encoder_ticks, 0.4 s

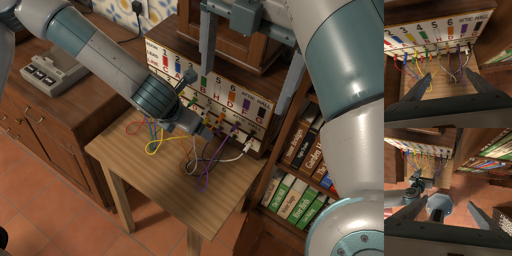R joints 143 13 -104 66 -42 110 -127, 529 -61 550, 0 0 -100, 6 -100 0, 128. L joints 128 26 -119 120 -97 66 97, 612 106 222, 50 2 -86, 5 -100 1, 109. Torso joints 523. Base. Camera 183 -230 917, 48 38 -79, 64 -77 3
3674,2193,869,2800,1569,3300,597,128,3502,2347,696,3416,941,2797,3146,109,523,0,0,2048

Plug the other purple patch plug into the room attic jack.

3674,2193,869,2800,1568,3300,597,128,3515,2360,697,3445,947,2807,3159,128,523,0,0,2048
